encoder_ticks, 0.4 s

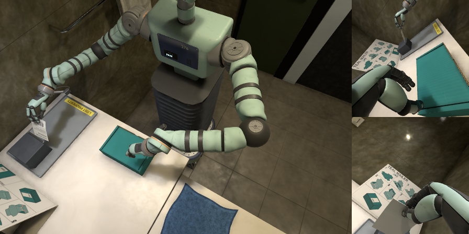R joints 20 47 4 97 58 -39 20, 605 -396 1012, 63 19 -75, 77 -3 64, 0, tips 13 35 104, 18 42 105, 5 44 105. L joints 82 54 -79 102 94 -45 19, 507 49 967, 3 -5 -100, -49 87 -6, 30, tips 13 -18 104, 17 -61 105, 4 -61 105. Torso joints 270. Base. Camera 660 331 1757, -41 -26 -87, -50 86 -2
2276,2585,2097,3148,2711,1603,2276,0,13,35,104,18,42,105,5,44,105,2982,2658,1148,3205,3123,1533,2263,30,13,-18,104,17,-61,105,4,-61,105,270,0,0,2048

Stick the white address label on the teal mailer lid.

2270,2446,2090,3369,2528,1309,2547,1,18,58,92,16,24,96,4,37,101,2982,2658,1148,3204,3123,1533,2262,30,13,-18,104,17,-60,105,4,-60,105,270,0,0,2048
